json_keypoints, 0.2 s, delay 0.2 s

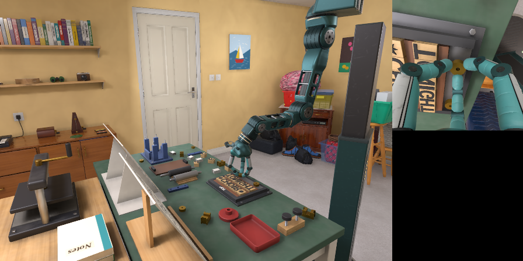R 274 357 37, 0 -1 -100, -67 -75 0, 21, tips 0 -18 151, 17 10 152, -16 9 151. Base. Camera -231 1276 526, 62 -74 -26, -77 -64 -3
{"arm": {"points": [273.8, 357.6, 156.7, 287.5, 372.2, 36.6, 260.5, 341.9, 36.7], "thumb": [0.0, -18.3, 150.6], "index": [17.0, 9.8, 151.6], "middle": [-15.5, 9.0, 151.0]}, "base": [0.0, 0.0, 0.000]}

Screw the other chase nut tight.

{"arm": {"points": [274.1, 358.2, 156.7, 283.1, 366.5, 36.7, 265.2, 349.2, 36.7], "thumb": [0.0, -10.0, 147.0], "index": [3.0, 1.8, 143.6], "middle": [-3.4, 1.4, 143.7]}}
